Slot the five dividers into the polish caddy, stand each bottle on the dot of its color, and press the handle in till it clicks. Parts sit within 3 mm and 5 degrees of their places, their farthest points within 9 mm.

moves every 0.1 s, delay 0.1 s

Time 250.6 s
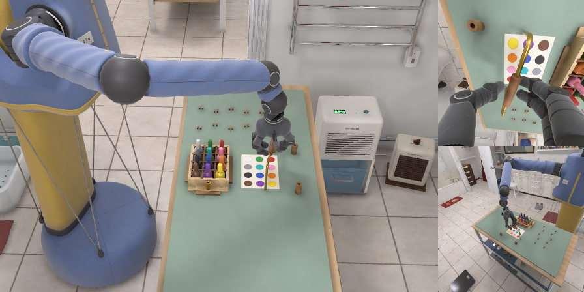C541 R545796590505595530400504504023t500476677i515522678m485522678e444678522

R499497502497503501500
R500497503494504501500
R499496504491506502500
R499495505488508504500
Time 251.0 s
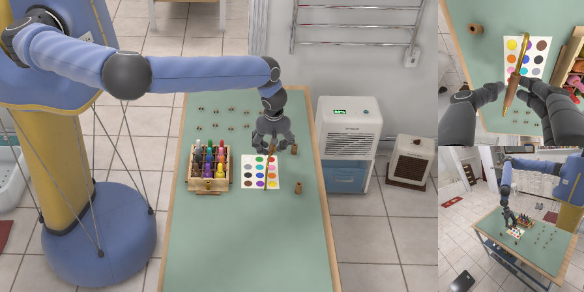C541 R545795591505597525400503508023t500476677i515522678m485522678e445676524

R499494505486509504500
R500495505486508503500
R499496504488507503500
R499496503492505502500
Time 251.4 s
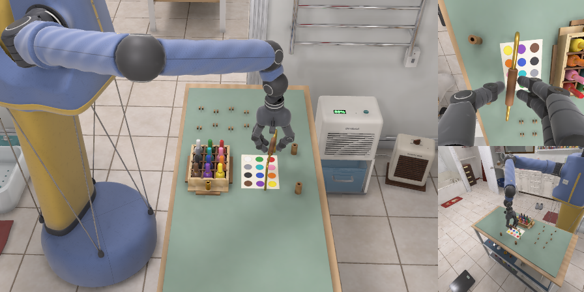C541 R545794592502600507402500520023t500476677i515522678m485522678e452671534

R500497502495503501500
hold
hold
hold
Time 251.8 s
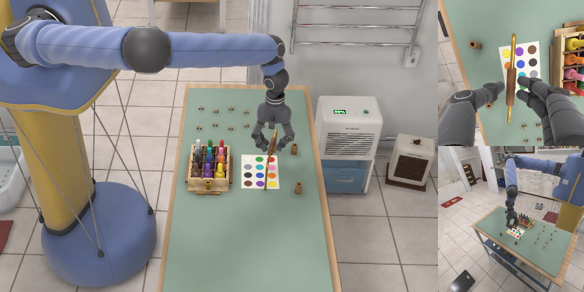C541 R545793592500600500403500524023t500476677i515522678m485522678e456668539

R499496501
R500495501499500501500
hold
R499498502
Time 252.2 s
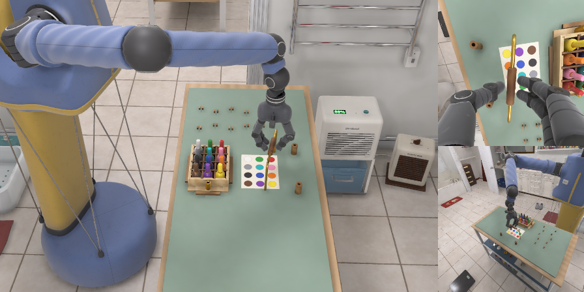C541 R545792592500600500403500524023t500476677i515522678m485522678e456668540

hold
hold
Rt500505499i500497500m500496500
Rt500506499i500496500m500495500
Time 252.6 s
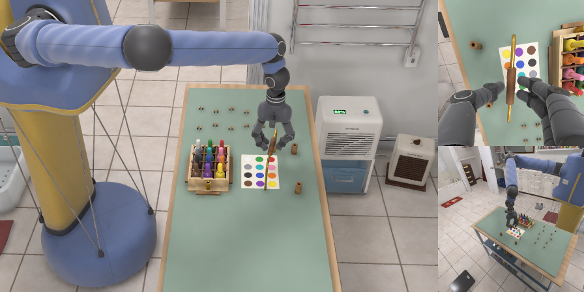C541 R545792592499600500403500524023t500476677i515522678m485522678e456668540

Rt500505500
Rt500504500i500496500m500495500
Rt500499500i500499500m500500501
Rt500514494i500490496m500489496
Rt500529485i500478491m500478490
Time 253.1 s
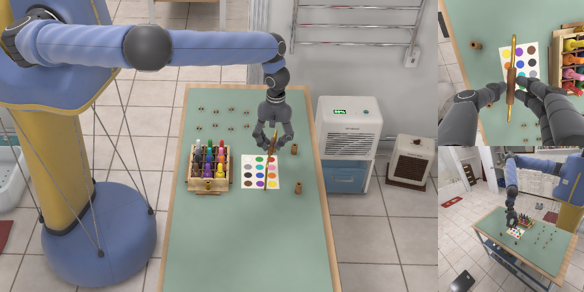C541 R545792592499600500403500524015t500481677i515518678m485518679e456668540

Rt500539477i500470485m500469484
Rt500537477
Ri500469485m500468484
Rt500536478
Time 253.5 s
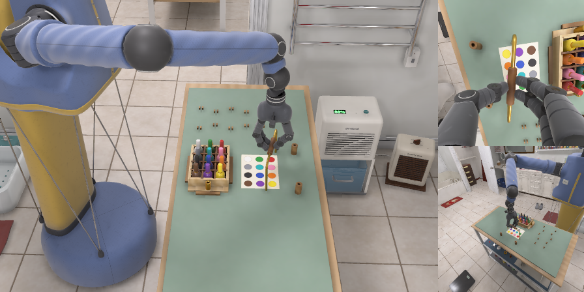C541 R545792592499600500403499524010t500484675i515517677m485517678e456668540

hold
hold
R500491501
R497484501
R487477502500499499500
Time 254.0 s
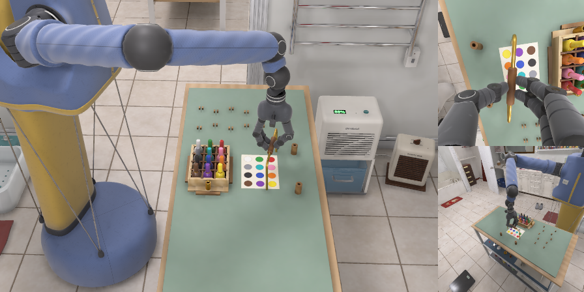C541 R545790592499600500403500524010t500485675i515517677m485517678e456667540

R473475502500497499500e482484487
R460476502500495500500e475483481
R450481502500494501500e472486478
R447486502500494501500e470490476
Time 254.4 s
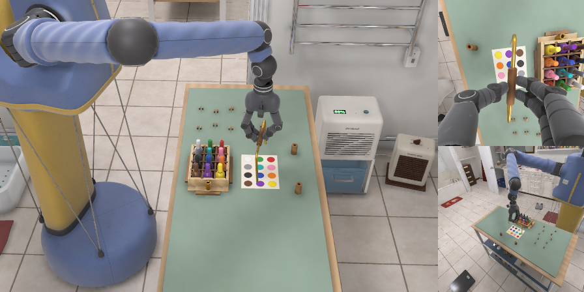C541 R530781592501600500402501518010t500485675i515517677m485517678e445659532

R446489502500494500500e470492476
R445491502500493501500e470494476
R445493502500493501500e470496477
R446498502500494501500e472499479
